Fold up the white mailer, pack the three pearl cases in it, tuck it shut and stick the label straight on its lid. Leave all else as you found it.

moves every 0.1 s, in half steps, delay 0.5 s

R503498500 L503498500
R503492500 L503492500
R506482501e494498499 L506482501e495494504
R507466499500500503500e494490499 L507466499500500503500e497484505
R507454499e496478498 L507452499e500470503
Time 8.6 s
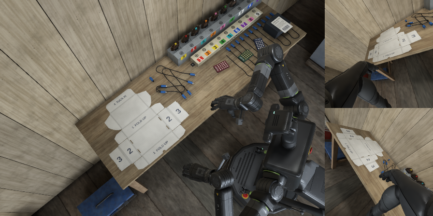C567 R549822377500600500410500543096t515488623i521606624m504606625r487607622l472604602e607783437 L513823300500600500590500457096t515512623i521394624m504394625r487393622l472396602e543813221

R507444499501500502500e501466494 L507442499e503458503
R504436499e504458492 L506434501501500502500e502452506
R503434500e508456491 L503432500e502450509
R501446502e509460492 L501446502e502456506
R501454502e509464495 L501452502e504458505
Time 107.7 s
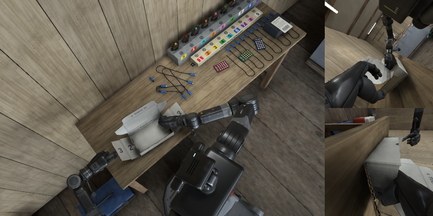C567 R467864385453559566417496444000t512539623i522551625m507551624r490543556l478541551e583821386 L400838322536575555429560464037t515479625i524427625m507427625r490460566l478461559e411822229

hold
hold
hold
hold
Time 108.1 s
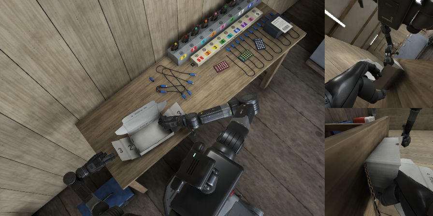C567 R467864385453559566417496444000t512539623i522551625m507551624r490543556l478541551e583821386 L396850324549566557432570478037t515479625i524427625m507427625r490460566l478461559e412821247

L498502501
L500502503
hold
L500500503
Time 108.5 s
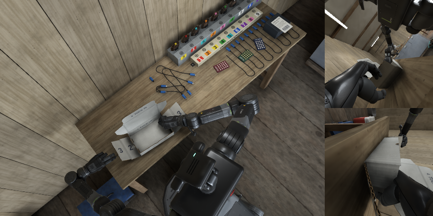C567 R467864385453559566417496444000t512539623i522551625m507551624r490543556l478541551e583821386 L396853325551564558433572480037t515479625i524427625m507427625r490460566l478461559e413820255

hold
hold
hold
L521506519t500504500i500496501m499496501
L540510534
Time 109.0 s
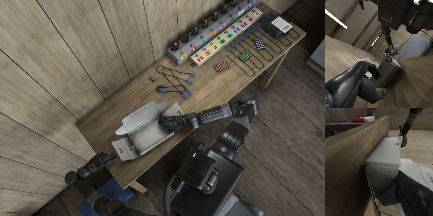C567 R467864385453559566417496444000t512539623i522551625m507551624r490543556l478541551e583821386 L396853325551564557433572479037t515479625i524427625m507427625r490460566l478461559e413819255

L552496543503502497500m500497500
L549476538506502498500
L547464536509502498500e509522480
L548468534509500498500e511520481
L550476534510502497500e512520490
L550482537510502497500
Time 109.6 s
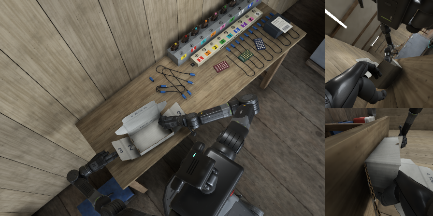C567 R467864385453559566417496444000t512539623i522551625m507551624r490543556l478541551e583821386 L399854328551564557433572479042t515481625i524424626m506424626r490460566l478461559e414822255

L553492537510502497500
L550496537509502498500
L545502530507502499500
L538506528505500503500
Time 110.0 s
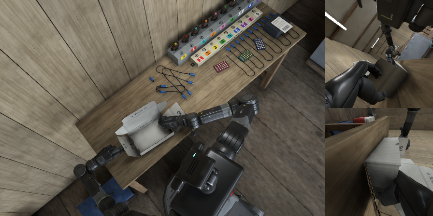C567 R467864385453559565417496444000t512539623i522551625m507551624r490543556l478541551e583821386 L409849335552561559434573483044t514482625i524423626m507424625r490460566l478461559e416827251

L530510522503498507500i500500499
L529514520498494514500
L527512517492490522500i501498500
L526514513485486530500i501497501
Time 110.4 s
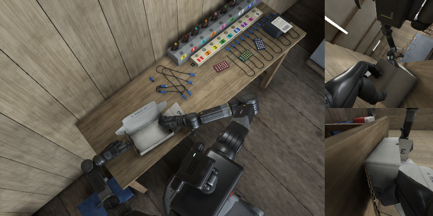C567 R467864385453559565417496444000t512539623i522551625m507551624r490543556l478541551e583821386 L418847341554557562435575489044t514482625i523424626m507424625r490460566l478461559e419831252

L522512508484484534500i501497501e486496454
L518514506482482535500
L517514505482482535500i500498500
L514516504481482533500t502499499i500499500
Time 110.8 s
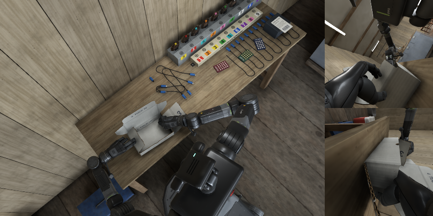C567 R467864385453559566417496444000t512539623i522551625m507551624r490543556l478541551e583821386 L425848346551557564432572490043t515483625i523426625m507423625r490460566l478461559e422833252

L511514507481482533500
L506512511478480533500i500501500
L504508515475482530500t501494500i500502500m500502500
L501510514471482528500t501492500i500504500m499503500r500500498l501500498
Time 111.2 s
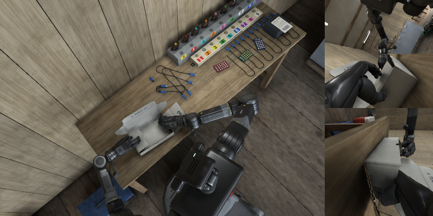C567 R467864385453559566417496444000t512539623i522551625m507551624r490543556l478541551e583821386 L428851347532572562420556477046t514484625i524423625m507423625r490460566l478461559e420833245

L503514513469484525500r500500497
L504518512470484524500i499504500l500500498
L504520512472486523500t500493499m500502499r500499498l500500498
L504520512472486523500t500490498i500504499m500504499r500500497l500500498
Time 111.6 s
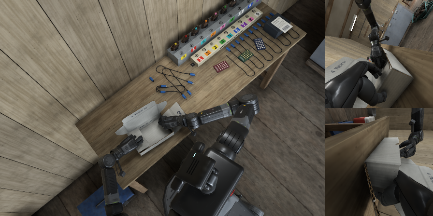C567 R467864385453559566417496444000t512539623i522551625m507551624r490543556l478541551e583821386 L429854348508584554414533461047t514484624i524421625m507423625r490460566l478461559e417830241

L503516510472488520500t501491499m500503500r500500497l501499498
L502514509476490514500t501493500i500501500m500500501r500500497l501499498
L501512507483494508500t501495500i500499501r500499498l500499498
L501508504t501496500i500498501m500498500l500500499
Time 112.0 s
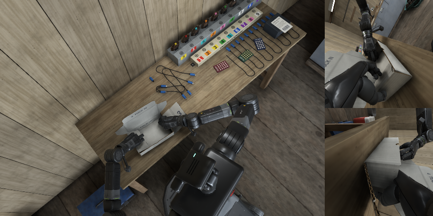C567 R467864385453559566417496444000t512539623i522551625m507551624r490543556l478541551e583821386 L429856349487592537416510447042t515482624i524424625m506426625r490460564l479461557e413824246

Lt501496500r500499501l500500501
Lt500497500i500499500m500499500r500500502l500501502
Lm500499500r500500503
Lt501487498i500504499m500503499l500501502
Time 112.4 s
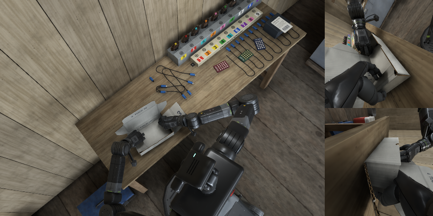C567 R467864385453559566417496444000t512539623i522551625m507551624r490543556l478541551e583821386 L429858350472594520420489441039t514482624i524427625m506429625r490460560l479460555e412820253

R504524502 Lt502477495i499509499m500508498r499500500l501500500
L497504500t502476495m500508498r499500499
L497502500498502501500t502475494i499509498m500508498r500500498l500499498
L500502500497500503500t502475493i500508498m500507498r500499498
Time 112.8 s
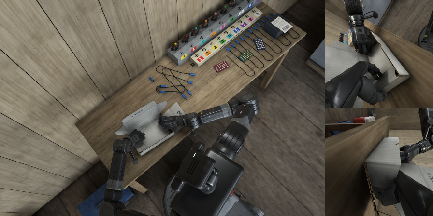C567 R467864385453559566417496445000t512539623i522551625m507551624r490543556l478541551e583821386 L429859351470594517421486440042t514483625i524425626m506427625r490459560l479460555e412819255

L500500500495500504500t502475493i500507498m500507498
L501498502497500503500t501476493i500506499m500507498
L501496502497500503500t502475492i500506499m500507498r500500499l501500499
L503496500t502475492i499506499m500507498
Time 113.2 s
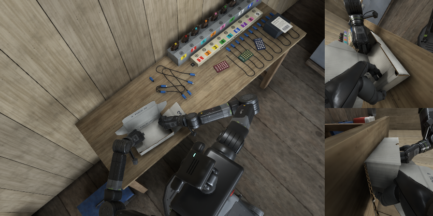C567 R467864385453559566417496445000t512539623i522551625m507551624r490543556l478541551e583821386 L428859350470594517422486440033t514479624i523430625m506432624r490459562l479460556e412819255

L502494499t502474491i499507499m500508498r500500499
L499494498t502473490i499508498m500510497
L496494498t502471489i499510497m499512496r500499499l500499499
L495494497m499513495
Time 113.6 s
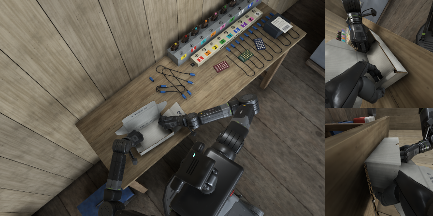C567 R467864385453559566417496444000t512539623i522551625m507551624r490543556l478541551e583821386 L427859349467593514422482440021t515472623i523436623m506437623r490458560l478460554e412818255

L495494497t502470488i499511497m499514495
L495496497t502474489i499510497m500513495r500500498l500500499
Lt501475490
L496500498r500499498l500500499
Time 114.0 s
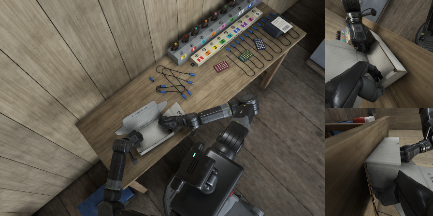C567 R467864385453559566417496445000t512539623i522551625m507551624r490543556l478541551e583821386 L427858349466593514423481439018t515470623i523437624m506437624r490458559l479460554e411818255

Lt502472488i499512496m499515493
Lt502468485i498514495m499517492
Lt503467484i498515495m499518492
L498498501497498505500t503466483m499518491
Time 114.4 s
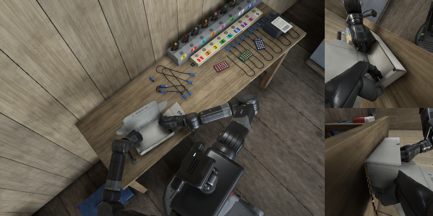C567 R467864385453559566417496444000t512539623i522551625m507551624r490543556l478541551e583821386 L426858349467593514422482440016t515468623i523437625m506437624r490458558l478459553e411817254

L500494503493498508500t503465483i498515494m499519491
L500490503
L501492502t502472488i499509497m500513495l500499499
L503494503t502476489i499506498m501509496
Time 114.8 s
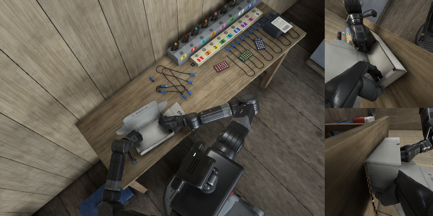C567 R467864385453559565417496444000t512539623i522551625m507551624r490543556l478541551e583821386 L426857349467593514422482440016t515467623i523437625m506437624r490457556l478459552e411817254

Lt503475487i499506498m501510495
Lt503471485i499509497m500513494
Lm499513493
Lt503468483i498513495m498517492
